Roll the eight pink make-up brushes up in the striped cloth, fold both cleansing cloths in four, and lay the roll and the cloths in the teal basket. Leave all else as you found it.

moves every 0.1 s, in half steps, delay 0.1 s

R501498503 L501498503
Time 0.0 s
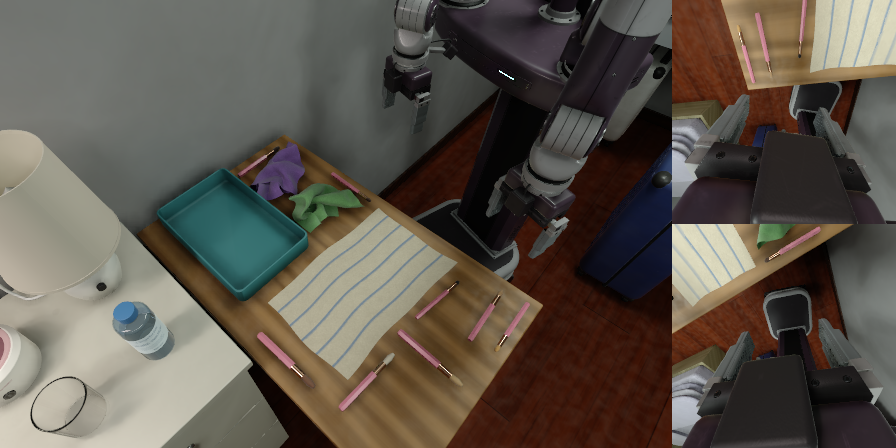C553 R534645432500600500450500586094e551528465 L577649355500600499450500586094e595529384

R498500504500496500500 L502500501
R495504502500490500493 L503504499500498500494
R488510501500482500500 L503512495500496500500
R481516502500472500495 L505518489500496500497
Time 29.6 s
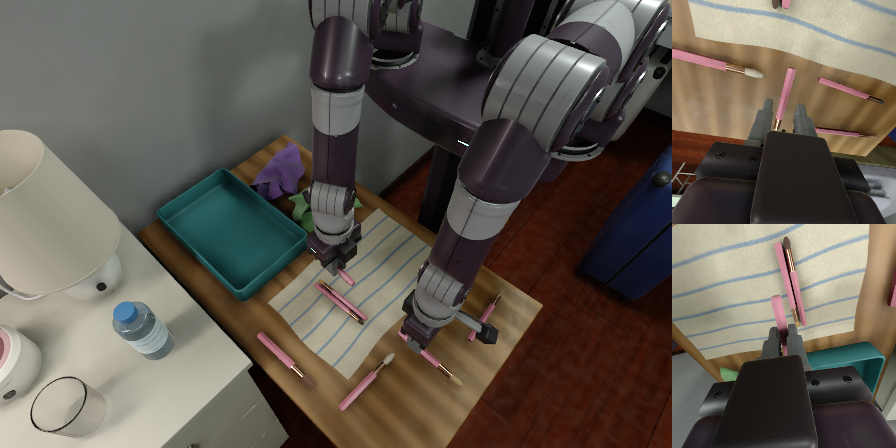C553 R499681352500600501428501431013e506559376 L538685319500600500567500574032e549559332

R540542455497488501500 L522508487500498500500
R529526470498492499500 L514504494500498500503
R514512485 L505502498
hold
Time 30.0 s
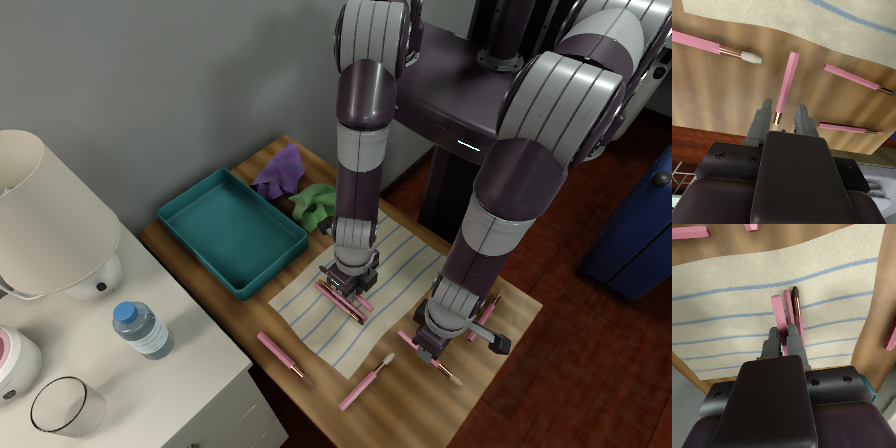C553 R505688345500600501432501427013e511567372 L541686316500600500566500575035e551560329

hold
hold
R501498503
hold
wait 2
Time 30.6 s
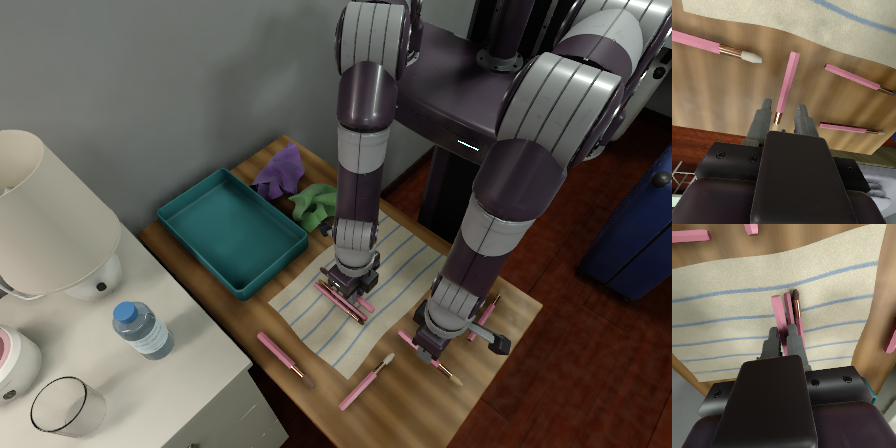C553 R505688345500600500432500427013e511567373 L541686316500600500566500575035e551561329

hold
L500496504
R500498504
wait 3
R499510502 L498520504500500500497
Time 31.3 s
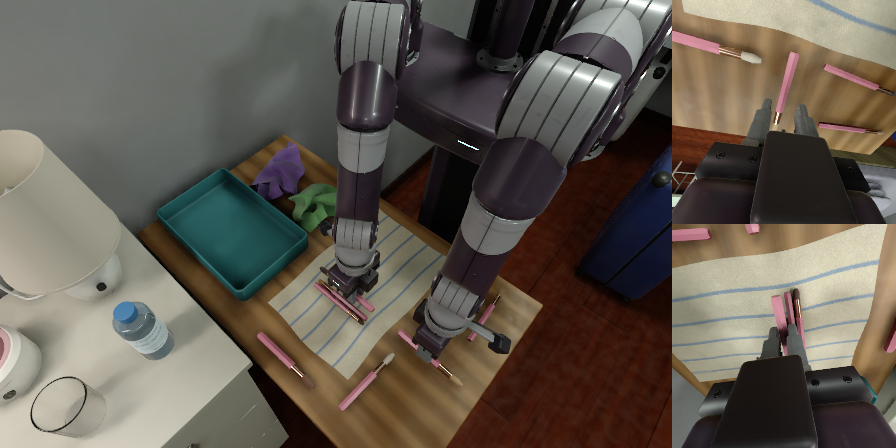C553 R505688345500600500432500427013e511567373 L541686316500600500566500575035e551560329

R499520502 L496540504
R499522502 L496546504498500499500
R499520502 L496542504
R501512503 L498526504
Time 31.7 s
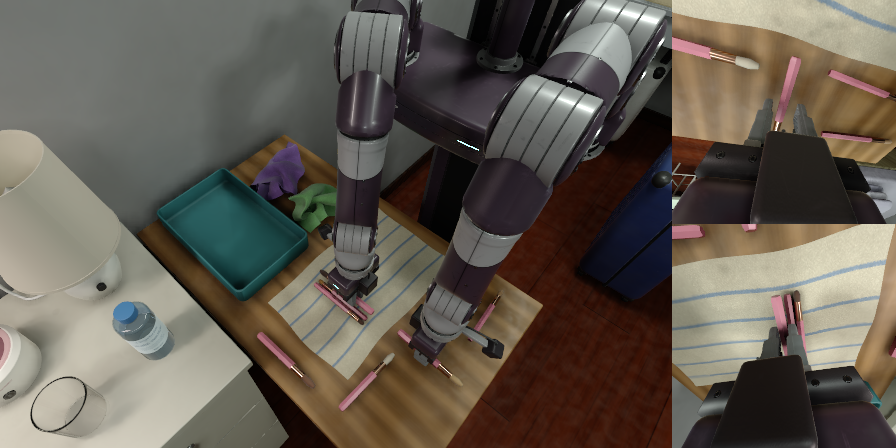C553 R505692345500600500432500427013e511571372 L540694317500600500566500575032e549569328

hold
hold
hold
R499498502499500502510 L501498503500500500497
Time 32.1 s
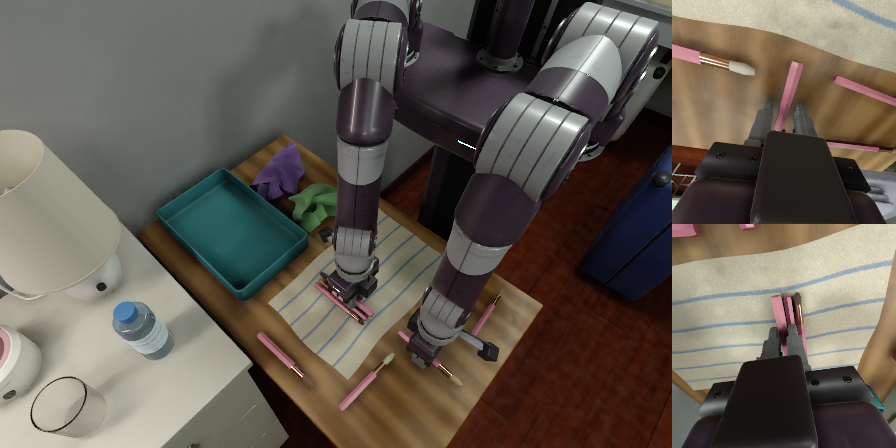C553 R505693345500600500432500427013e511572371 L540697317500600500566500575032e548570328

hold
L499498502500500500497
hold
L501498503500500500497
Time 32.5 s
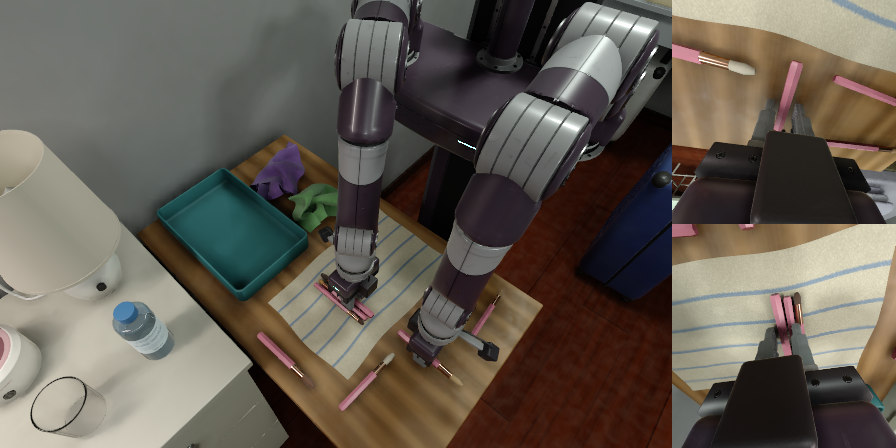C553 R505693345499600500432500427023e511572371 L540697317500600500566500575027e548570328

L501498503
hold
hold
L499498502500500500497
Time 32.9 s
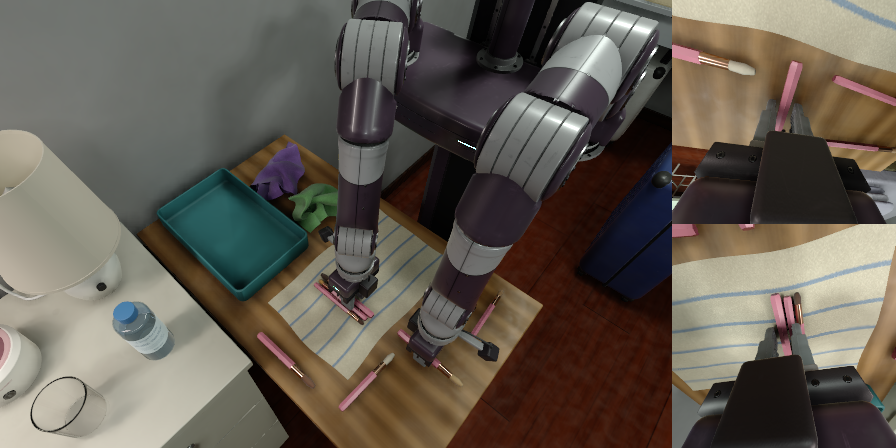C553 R505693345499600500432500427023e511572371 L540697317500600500566500575024e548570328

hold
L499498502498500499497
hold
L501498503499500502497
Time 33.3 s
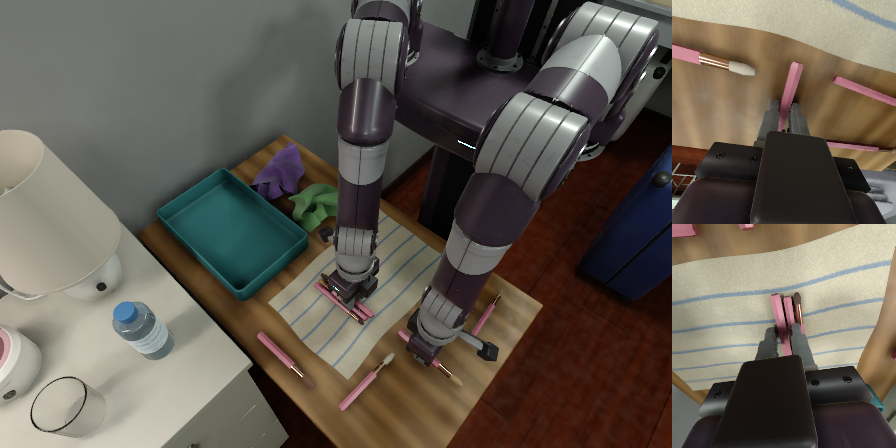C553 R505693345499600500432500427023e511572371 L540697317500600500566500575018e548570328

hold
L501498503500500500497
hold
L499498502500500500497
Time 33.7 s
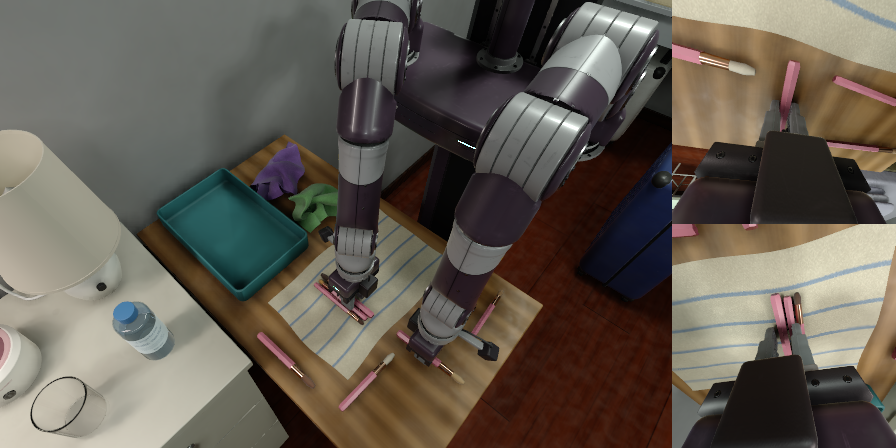C553 R505693345499600500432500427023e511572371 L540697317500600500566500575014e548570328

hold
hold
R501484503 L501494503
R498468499 L501488503
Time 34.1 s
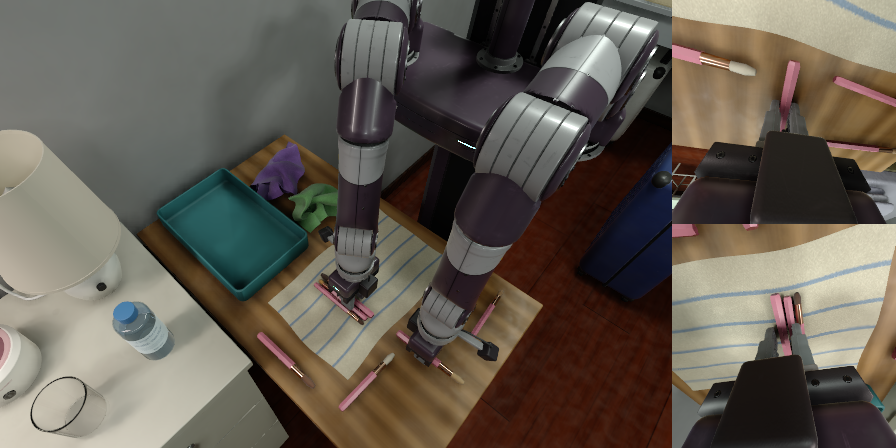C553 R505692345499600500432500427023e511571372 L540696317500600500566500575014e548570328

R485452490 L502480501
R471446478497500501505 L501476503
R454458463496500503500 L499474502
R438476453496500504504 L501472503
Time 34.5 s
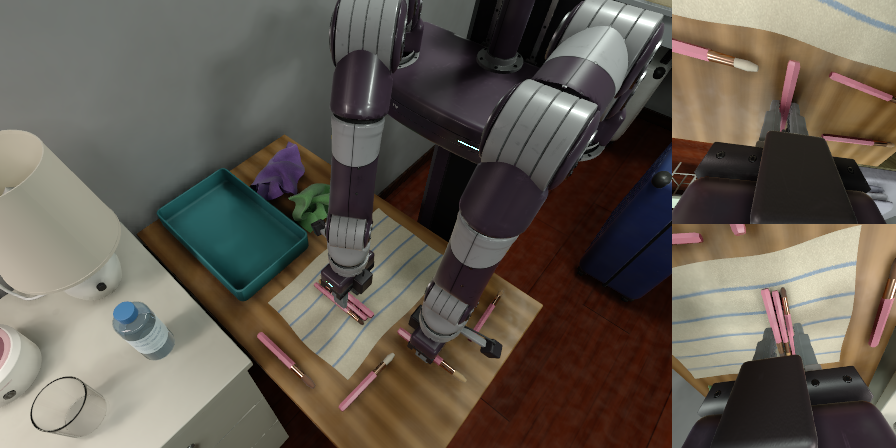C553 R499683340499600498432498427028e508564374 L540692317500600500566500575014e549566329

R432484448493500505500 L499472502
R432486448493500505503 L498474504
R432492448493500505500 L496474504
R434502449493500505500 L493476505500502500500
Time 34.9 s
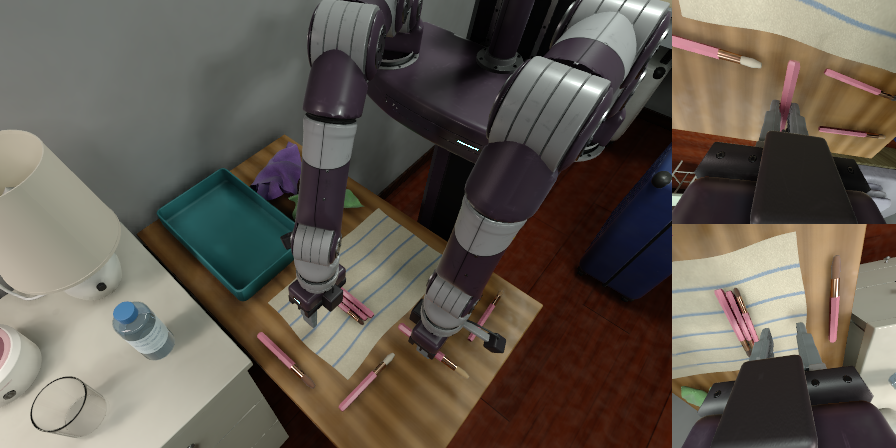C553 R485680329495600494432493427035e501569374 L540686317500600500566500575014e550561330

R436516450492502507500 L489476508
R438528453491502509503 L487478509501502498500
R451526464 L487484507501502498500
R467516477496502504500 L493490505500502500500
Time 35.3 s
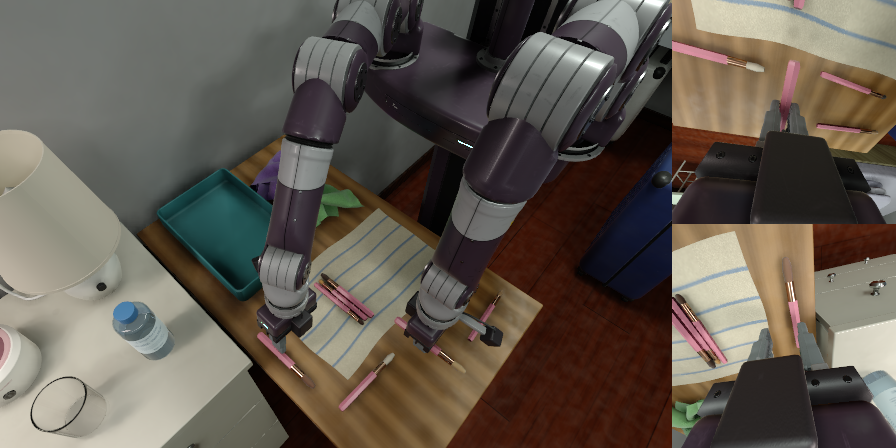C553 R472685319491599490432487428038e496582373 L537682318500600500567500574014e549557333

R486508488
R496502498496500503500 L501496503
hold
hold
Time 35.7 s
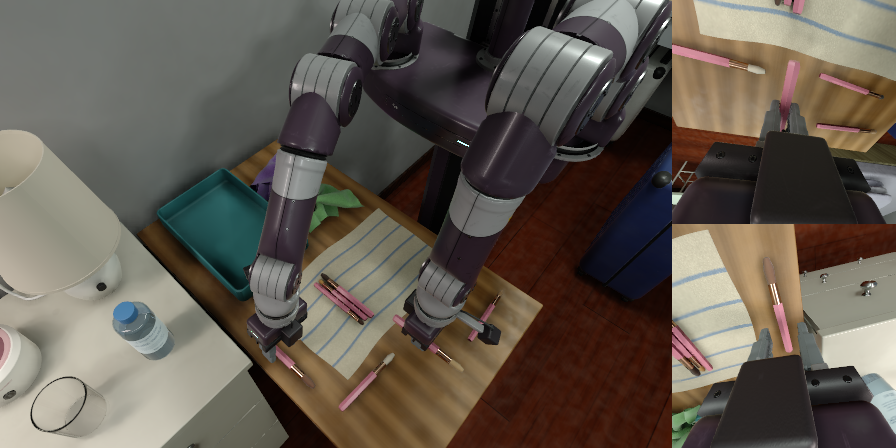C553 R470686317490599489432485428038e496584373 L537682318500600500568500574014e549556333

R500518500501500498497
R498536499504500497500
R498544499504500497500
R496538498503500499500
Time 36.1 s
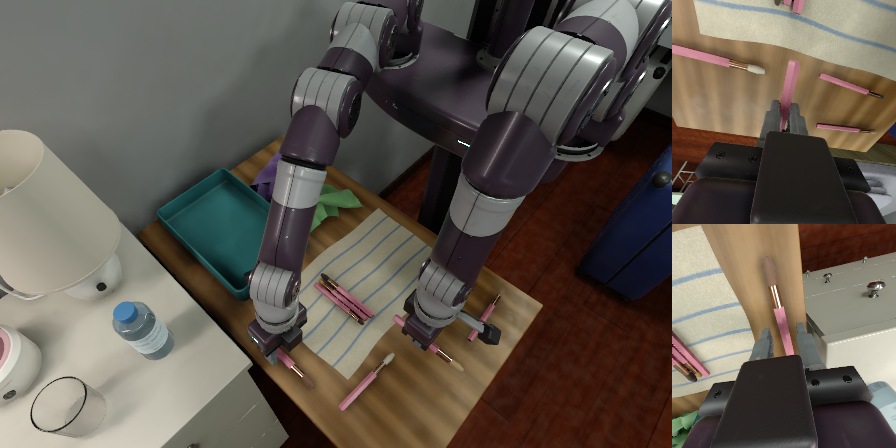C553 R469692316492599491432487428035e495594373 L537682318500600500568500574014e549556333

R499524502
hold
R501498503498500499500
hold
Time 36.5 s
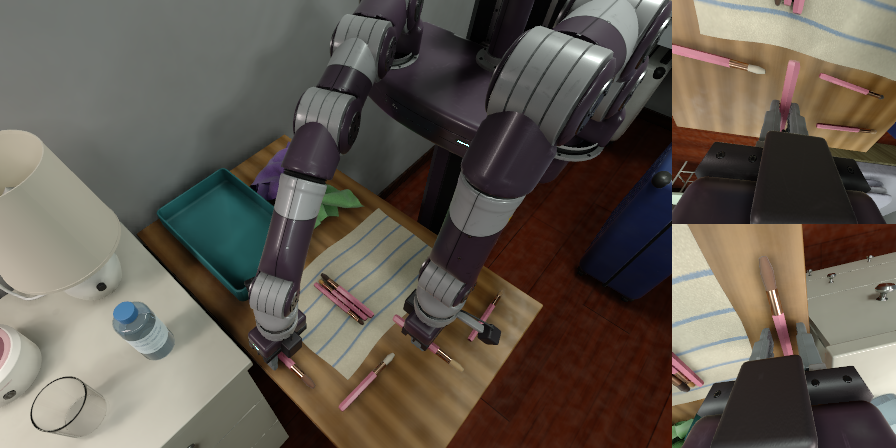C553 R469695316492599492432488428035e495599374 L537682319500600500568500574014e549556333

hold
R501498503500500500497
R501500503
R501500503500500500497
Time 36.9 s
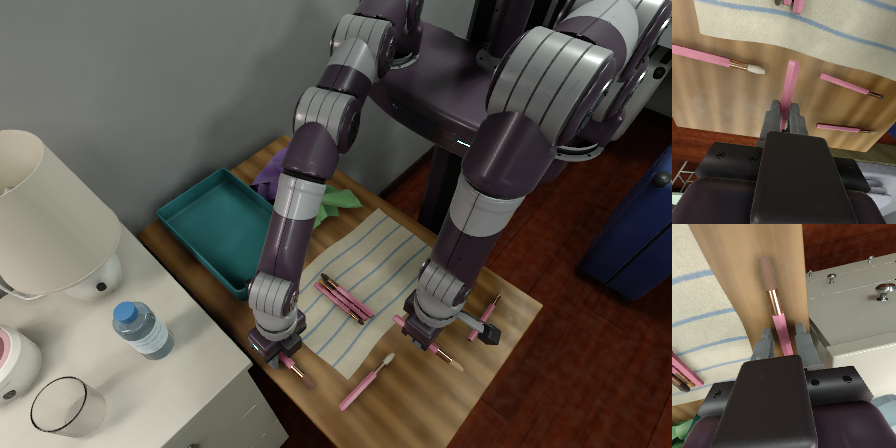C553 R469695316492599492432489428032e495599374 L537682318500600500568500574014e549557333

hold
R499500502500500500497
hold
R499498502499500502497
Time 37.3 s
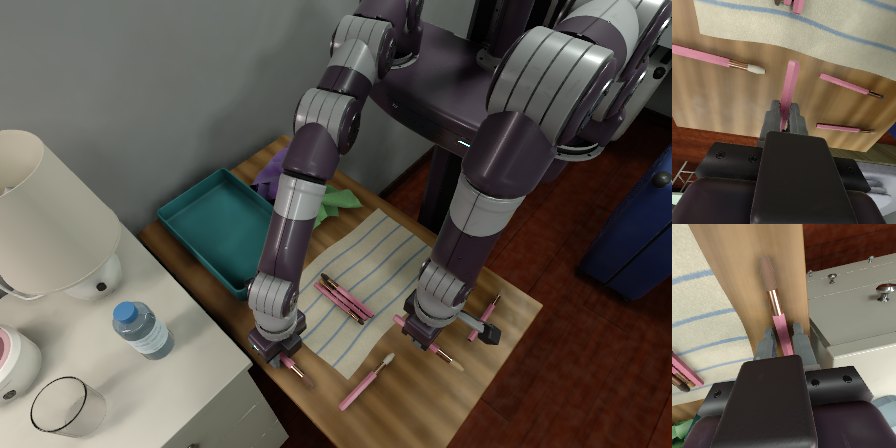C553 R469695316493599492432489428027e495599374 L537682318500600500568500574014e549557333

hold
R501498503500500500497
hold
R501498503500500500497
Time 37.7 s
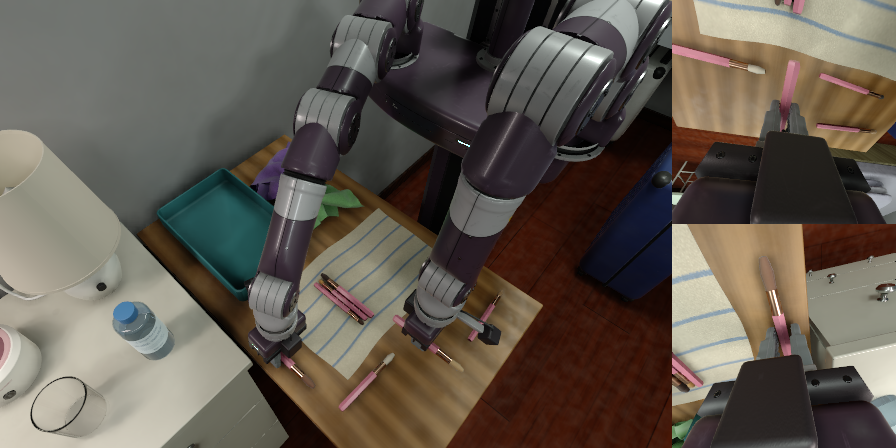C553 R469696316492599492432489428021e495599374 L537682318500600500568500574014e549557333

hold
R501498503500500500497
hold
R501498503500500500497
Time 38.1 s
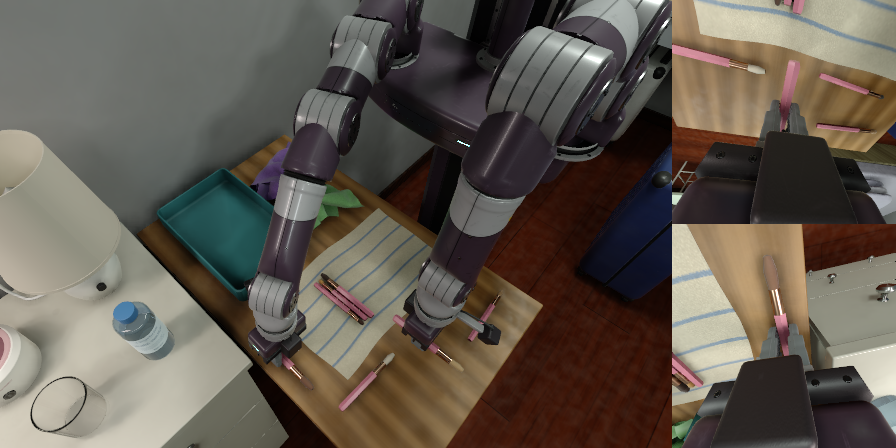C553 R469696316492599492432489428016e495600374 L537682318500600500568500574014e549557333

hold
R501498503498500499497
hold
hold
R504482506
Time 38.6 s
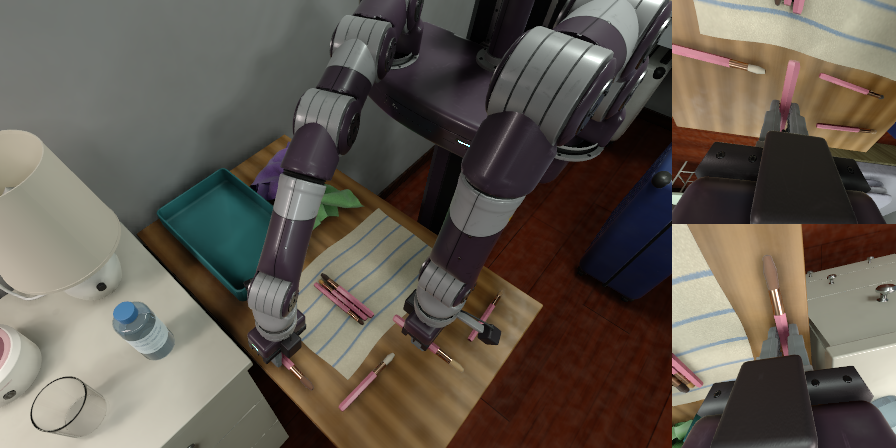C553 R469696316493599491432489428015e495599374 L537682318500600500568500574014e549557333

R506464510
R518448522500500500500
R531444540503500499500
R547458557505500498500
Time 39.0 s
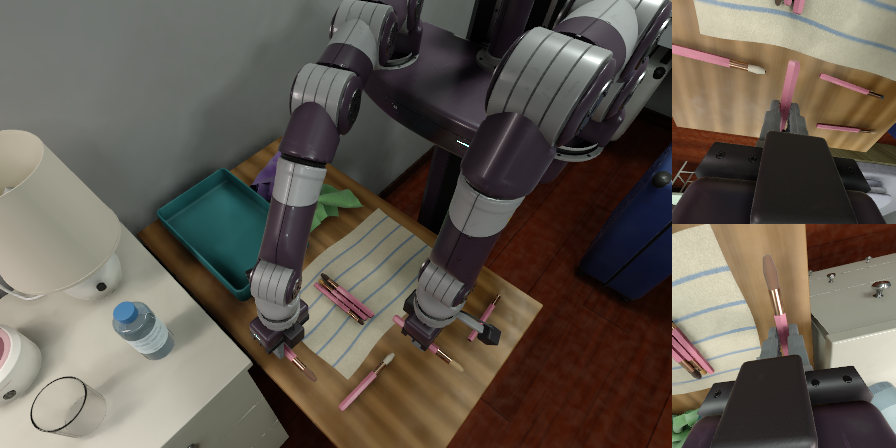C553 R473687320492599491431489428015e496583373 L537682318500600500568500574014e549557333

R557478569506498496500
R561490575507498495500
R562492576507498495500
R562492576507500495500
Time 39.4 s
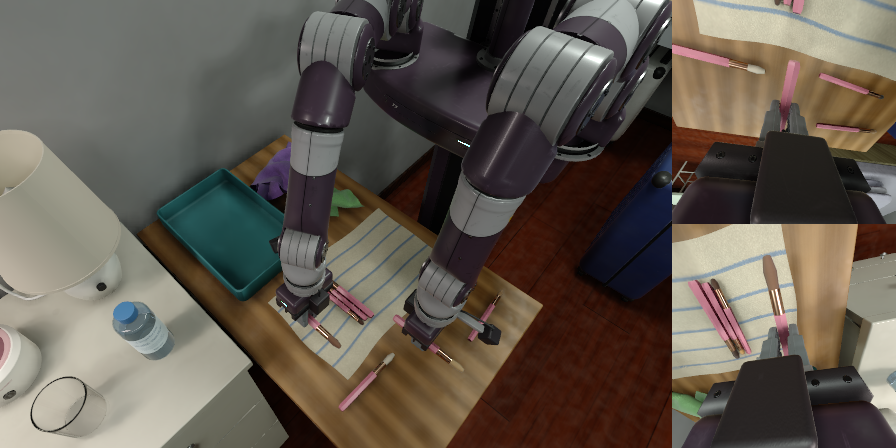C553 R485684335495600495432493427015e501568375 L537682318500600500568500574014e549557333

R562496573505500494500
R561510571505500494500
R557524569507500495500
R543526553
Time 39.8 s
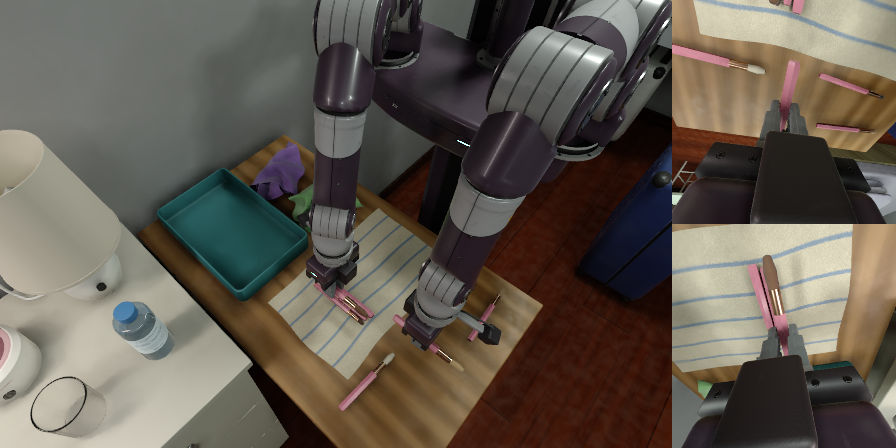C553 R498686350498600499432498427015e506564376 L537682319500600500568500574014e549557333

R528520534
R513512518
hold
R501498503
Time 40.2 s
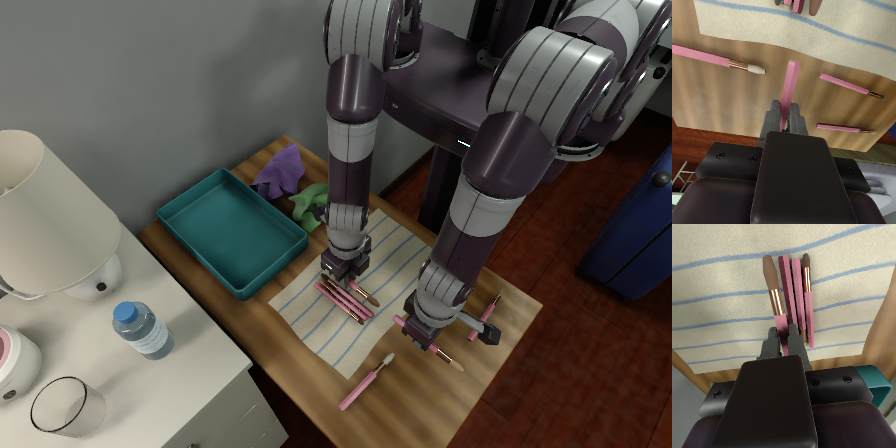C553 R502689354499600500432499427015e508565375 L537682318500600500568500574014e549557333

hold
R501500503
R502514501501498498500
R502524501
R501518503499500497500
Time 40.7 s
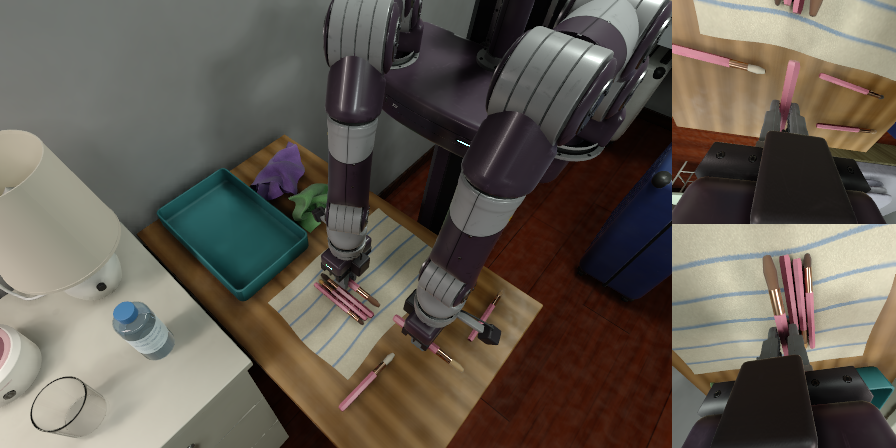C553 R502691354500600501433500426015e507568374 L537682318500600500568500574014e549557333

hold
hold
hold
R502498501500500500510
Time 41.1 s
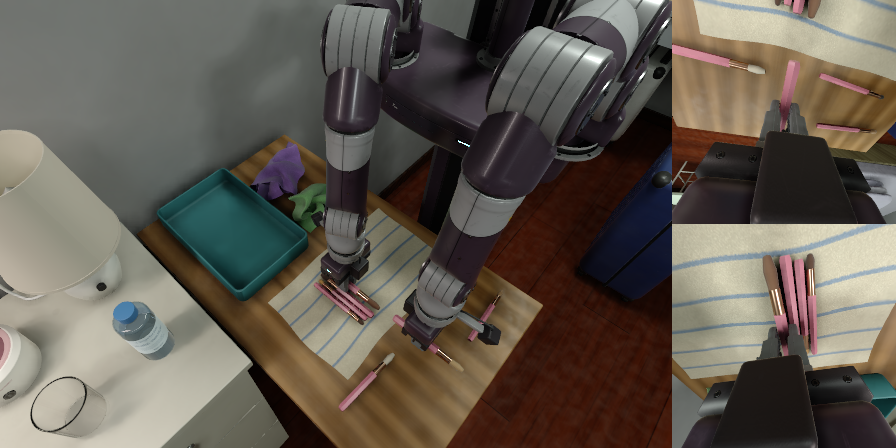C553 R502693354501600500432501426015e507569374 L537682318500600500568500574014e549557333

hold
hold
hold
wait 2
R499484502 L490496511
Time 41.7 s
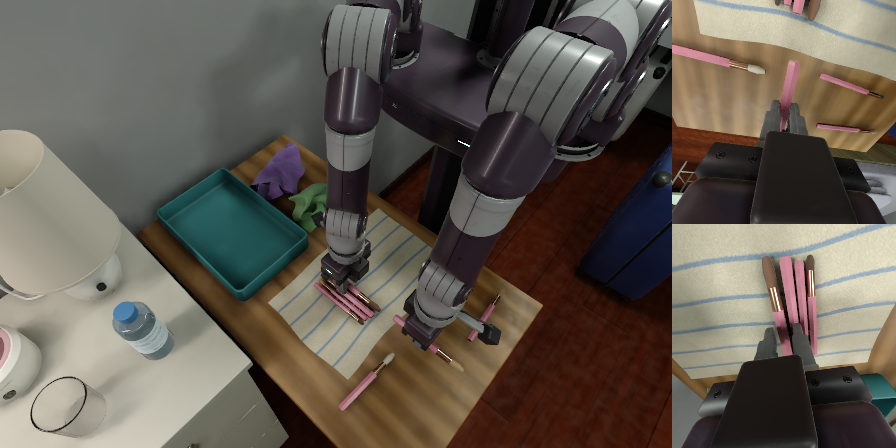C553 R502693354501600500432501426025e507569374 L537682318500600500568500574014e549557333

R496466503 L478496522
R484448510 L462496539
R470440520500500500506 L450498551
R451450531 L443500556
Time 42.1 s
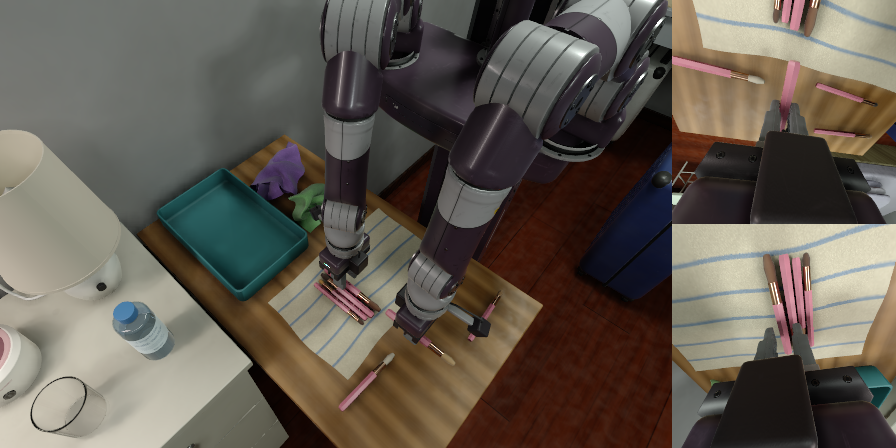C553 R500685355501600500432500426029e505560378 L531681324500600500568500574014e543556339

R436464539500500500504 L442502558
R427472542 L442504558
R427474544501500503504 L442504558
R428474545 L443504556
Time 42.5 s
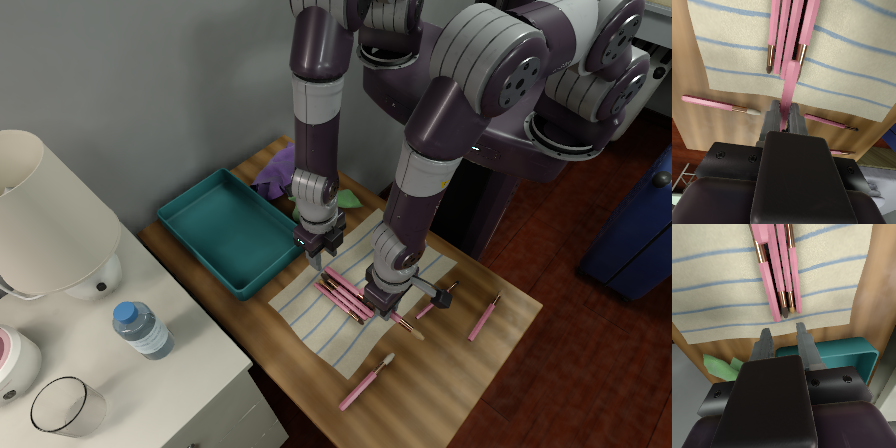C553 R486677363501600499432500426039e494553385 L518682336501600499568500574014e535558349

R429472543502500501504 L444504557
R427472542 L445512555
R430474541 L448520550
R445480533499500502500 L461524537
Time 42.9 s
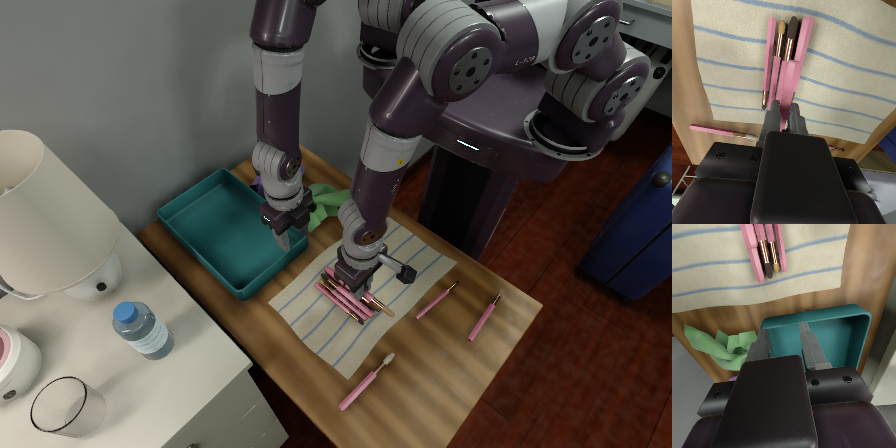C553 R470671372501600500432500426043e484549394 L506685348501600499568500574014e528562358

R462486521 L478520525
R481492511 L492512512
hold
hold
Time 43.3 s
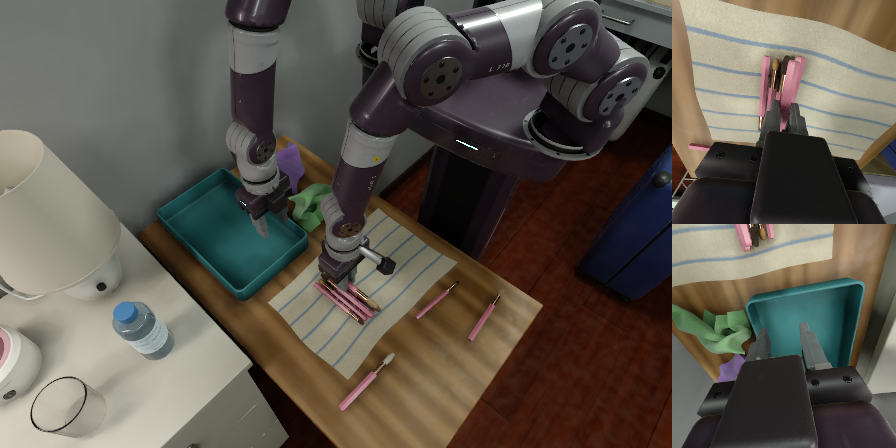C553 R463669376500600499432500426043e481548397 L501688352500600500568500574014e526566361

hold
hold
hold
R503498499
L503498499
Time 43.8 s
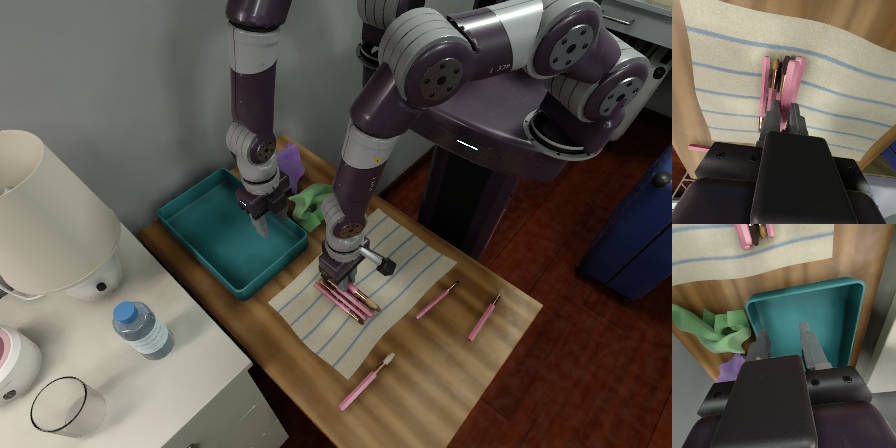C553 R463669376500600499432500426043e481548397 L501688352500600500568500574014e526566361

hold
hold
hold
L505518503
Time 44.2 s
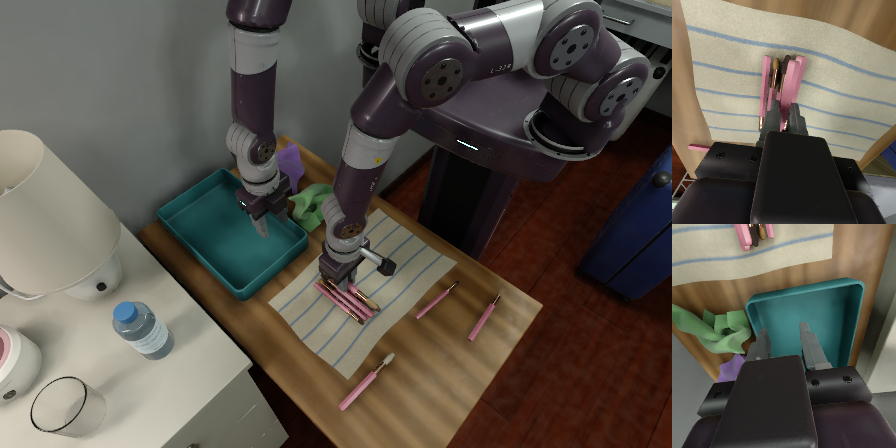C553 R463669376500600499432500426043e482548397 L501688352500600500568500574014e526566360

L505532503
L504524502500502500500
hold
L504500502500500500500
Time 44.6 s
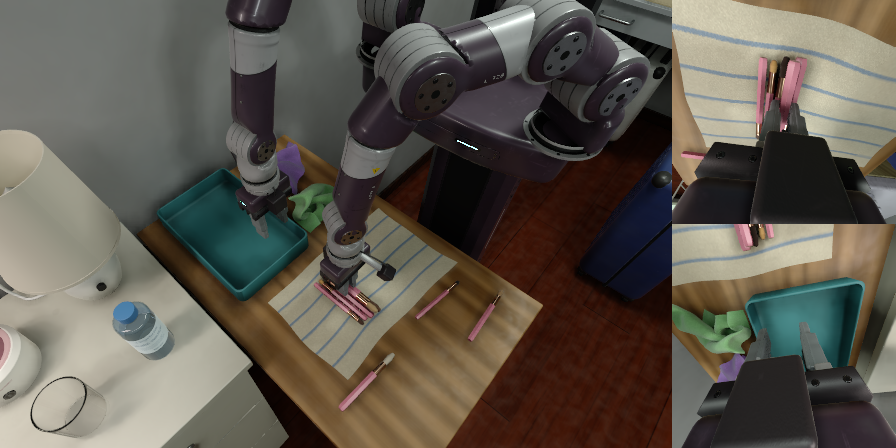C553 R463669376500600499432500426043e482548397 L502693352500600500568500573014e525570360

L504498502
L502498501500500500509
hold
hold
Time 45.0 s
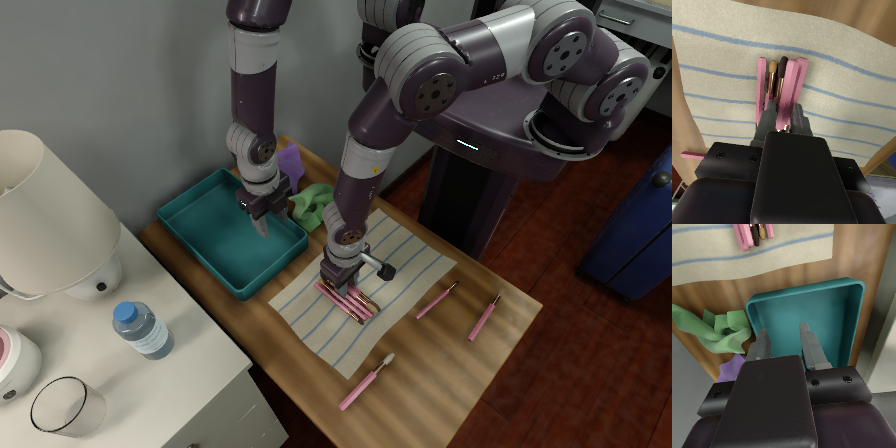C553 R463669376500600499432500426043e482548397 L502693352500600500568500573023e525570360

hold
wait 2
L502482501
L503466499500498500500
L504454491500490500500
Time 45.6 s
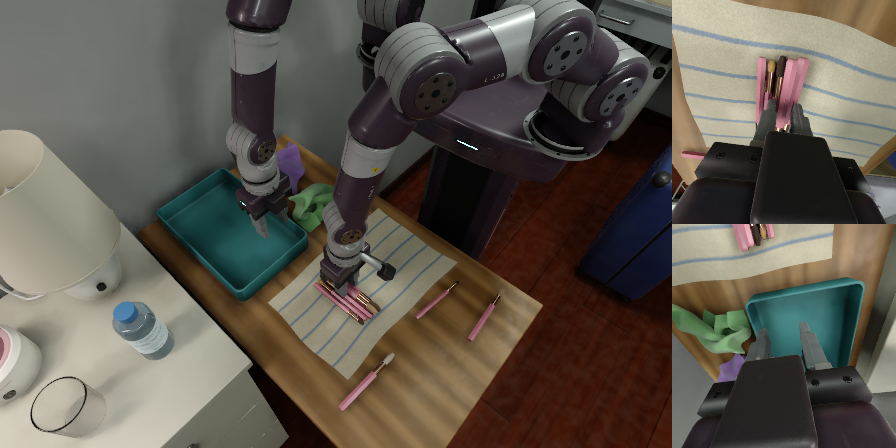C553 R463669376500600499432500426043e481548397 L502691352500600500568500573023e525567360

L505450482500482500500
L505464473500474500500
L508484466500468500503
R503498499 L509494464500466500500
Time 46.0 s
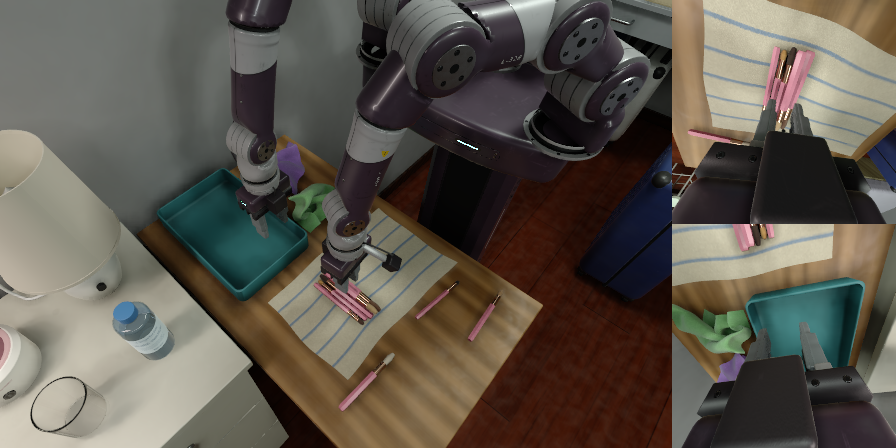C553 R463669376500600499432499426043e481548397 L503683347500600500556500583023e529561357

L509494464500466500500
L508494466500466500500
L508494466498468499500
L508494466498468499500
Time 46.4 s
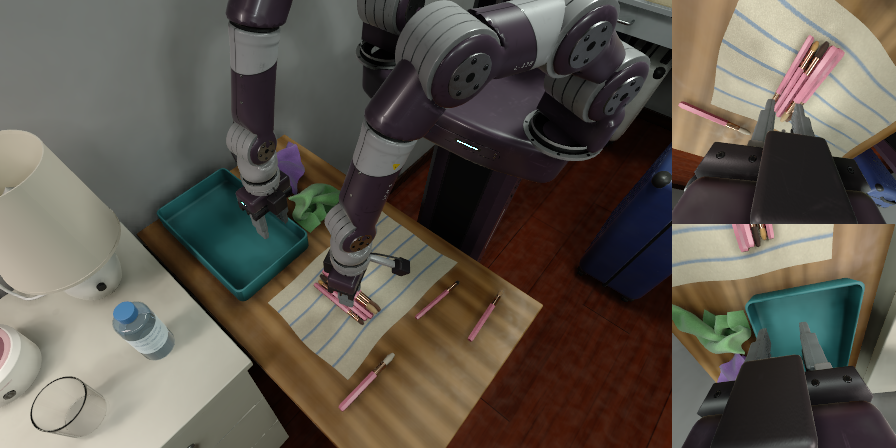C553 R463669376500600499432500426043e482548397 L504682340500600500533500594026e531561352

L508492466500468500503
L507492463500466500500
L508494466500466500500
L508494466498466499500
